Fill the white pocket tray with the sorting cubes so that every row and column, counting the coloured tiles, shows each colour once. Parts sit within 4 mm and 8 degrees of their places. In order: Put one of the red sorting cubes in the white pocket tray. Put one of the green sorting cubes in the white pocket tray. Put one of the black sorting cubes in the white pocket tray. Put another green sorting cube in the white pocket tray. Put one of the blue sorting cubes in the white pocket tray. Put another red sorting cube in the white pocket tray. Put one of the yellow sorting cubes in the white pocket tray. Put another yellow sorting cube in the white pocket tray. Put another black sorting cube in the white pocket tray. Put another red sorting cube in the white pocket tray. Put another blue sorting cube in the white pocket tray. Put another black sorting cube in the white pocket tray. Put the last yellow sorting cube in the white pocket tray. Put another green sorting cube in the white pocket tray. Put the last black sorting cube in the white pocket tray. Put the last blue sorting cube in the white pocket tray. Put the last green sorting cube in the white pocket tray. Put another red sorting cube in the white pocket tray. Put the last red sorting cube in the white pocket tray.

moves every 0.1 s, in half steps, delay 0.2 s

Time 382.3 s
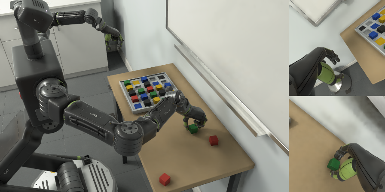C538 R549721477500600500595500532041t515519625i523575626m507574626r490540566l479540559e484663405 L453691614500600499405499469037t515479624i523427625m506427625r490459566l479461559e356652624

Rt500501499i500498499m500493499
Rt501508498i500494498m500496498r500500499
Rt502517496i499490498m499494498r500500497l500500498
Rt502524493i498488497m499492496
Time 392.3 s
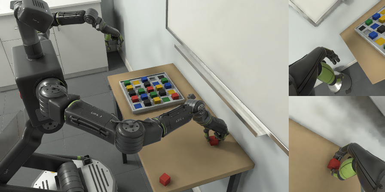C538 R569721459500600500599500515027t515525624i524567626m506567625r490540566l479539559e485663407 L453691614500600499405499469037t515479624i523427625m506427625r490459566l479461559e356652624

R498494499t502520494r500500497l501500497
R496478505t502520494i498489497m500490497r500500497
R492458514r500500497l500500498
R482446534r500500497l500500498
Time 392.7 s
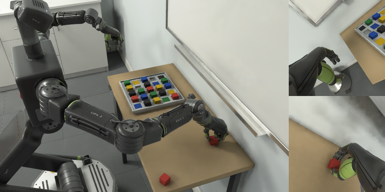C538 R569720459500600500599501515025t515526624i524566625m506566625r490540562l479539556e485662407 L453691614500600499405499469037t515479624i523427625m506427625r490459566l479461559e356652624

R470446553500498500500
R462456573500496500500r500501497l500501498
R455470583e518484531
R452484591500496500500
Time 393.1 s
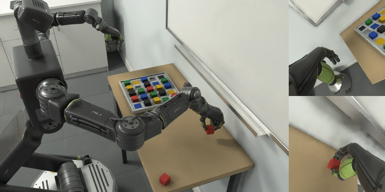C538 R563709470500600500599500517025t515526624i523566625m506566625r490540559l479540553e486659409 L453691614500600499405499469037t515479624i523427625m506427625r490459566l479461559e356652624

R451492593r500501499l500501499
R451498593499496502500
R451498593500496500500e521496554
R451498593502496501500r499501499l500501499
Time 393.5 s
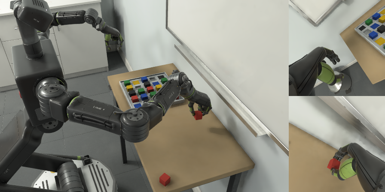C538 R553707490500600499598500519025t515526624i523566625m506566625r490541557l478541552e490658418 L453691614500600499405499469037t515479624i523427625m506427625r490459566l479461559e356652624

R450498590502496501500
R452496591500496500500
R451498593500496500500
R451498593500496500500e510498575
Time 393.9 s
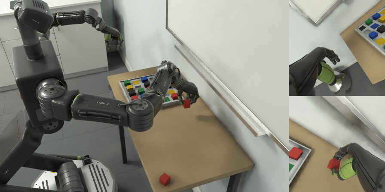C538 R542708510500600500598500522025t515526624i523566625m506566625r490542556l478542551e494658431 L453691614500600499405500469037t515479624i523427625m506427625r490459566l479461559e356653624

R452500591500496500500e507494578
R452498591500496500500
R450498590500496500500
R452496591
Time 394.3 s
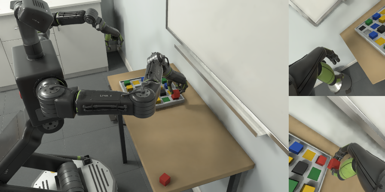C538 R532708531499600499597501524025t515526624i523566625m506566625r490542556l478542551e495658448 L453691614500600499405499469037t515479624i523427625m506427625r490459566l479461559e356653624

R452498591502496501500
R452498591e482498588
R452498591501496498500e476494592
R450500590501496498500e469500591
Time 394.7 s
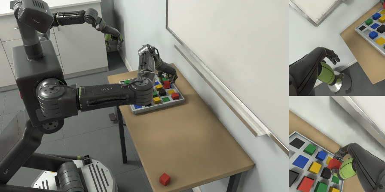C538 R521708551499600500596501527025t515526624i523566625m506566625r490542556l478542551e493659466 L453691614500600499405499469037t515479624i523427625m506427625r490459566l479461559e356652624

R452502586500496500500e464500589
R457504580
R463510569503496499500
R473516551503496499500
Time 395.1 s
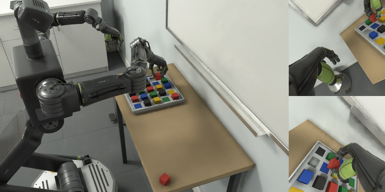C538 R511709570499600499596501529025t515526624i523566625m506566625r490542556l478542551e485658485 L453691614500600499405499469037t515479624i523427625m506427625r490459566l479461559e356653624

R482518534
R489510515
R495502502
hold
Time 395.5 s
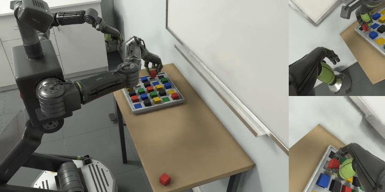C538 R506712579499600500595501531025t515526624i523566625m506566625r490542556l478542551e480661493 L453691614500600499405499469037t515479624i523427625m506427625r490459566l479461559e356653624

hold
hold
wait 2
R500496496
hold
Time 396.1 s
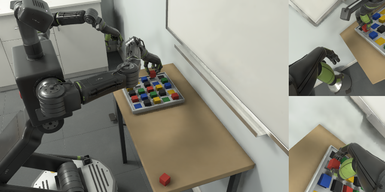C538 R506712579500600500595500531025t515526624i523566625m506566625r490542556l478542551e480661493 L453691614500600499405499469037t515479624i523427625m506427625r490459566l479461559e356653624

hold
hold
R501506498503500499500
R501514498
R502518496503500499500
